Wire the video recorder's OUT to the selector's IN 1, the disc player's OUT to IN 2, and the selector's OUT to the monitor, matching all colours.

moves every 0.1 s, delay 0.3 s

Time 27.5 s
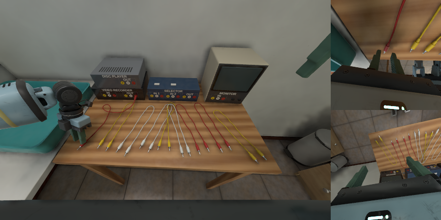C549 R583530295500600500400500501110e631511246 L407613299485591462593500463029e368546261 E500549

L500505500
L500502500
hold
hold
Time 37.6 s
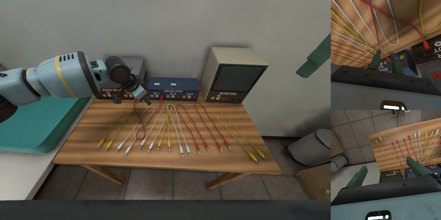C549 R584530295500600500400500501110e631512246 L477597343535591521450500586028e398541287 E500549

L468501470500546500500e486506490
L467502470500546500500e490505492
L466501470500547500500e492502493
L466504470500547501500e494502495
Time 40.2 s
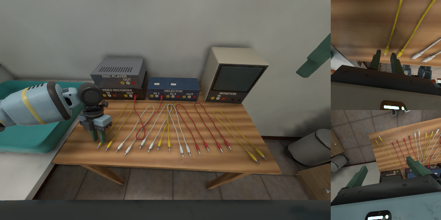C549 R583530295500600500400500501110e631511246 L427616300489591461596500473028e377553271 E500549

hold
hold
L500502500500500500472
hold
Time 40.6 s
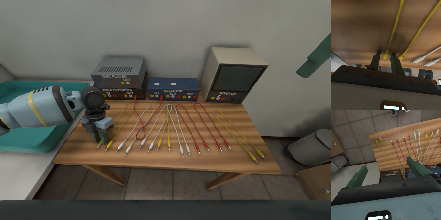C549 R583530295500600501400500501110e631512246 L427619301489591461596500473029e377553271 E500549

hold
hold
L500501500500499500500
L500492501500497500500
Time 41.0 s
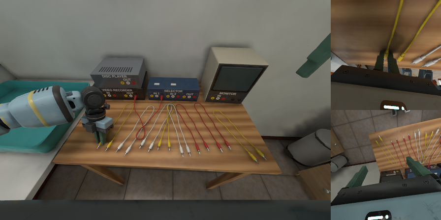C549 R583530295500600500400500501110e631512246 L427619301489591461596500472011e377553271 E500549

L501480504500493500500
L505470511500481500500e499485501
L508468517500468500500
L509474522500459500500
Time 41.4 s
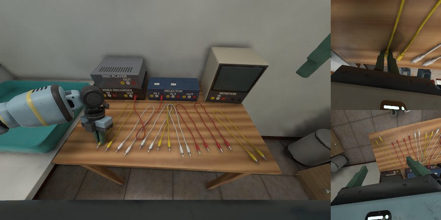C549 R584530295500600500400500501110e632511246 L427615301491591461597500477010e377552270 E500549

L510482524500454500500
L510488525500453500500e496496496
L510492526500453500500e495496495
L509494526500453500500e494497494
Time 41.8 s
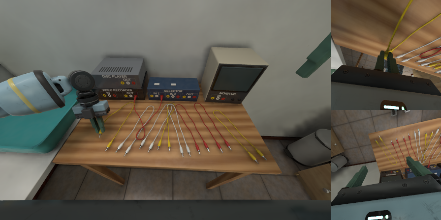C549 R583530295500600500400500501110e631512246 L431604310513591462594500533010e376548270 E500549

L509496526500453500500e493499492
L508498526501453500500e493499492
L507500526500453500500e494498493
L506500527500453500500
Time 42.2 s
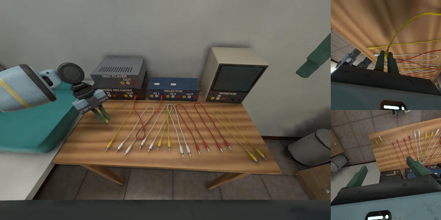C549 R584530295500600500400500501110e631512246 L435601321535591479551500586010e374547268 E500549

L505500527500453500500
L505502526500453500500
L504503526500454500500e503495504
L504504526501455500500e507494509
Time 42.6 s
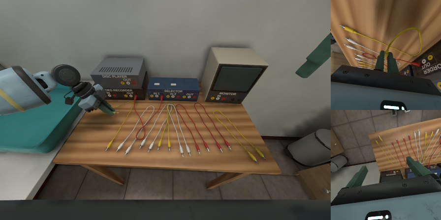C549 R584531295500600500400500501110e632512246 L438601333540591506484500599010e372547266 E500549

L503505526500455500500e511496513
L502507527500455500500e516499517
L501508529500455500500e521500521
L501512529500459500500e525502523
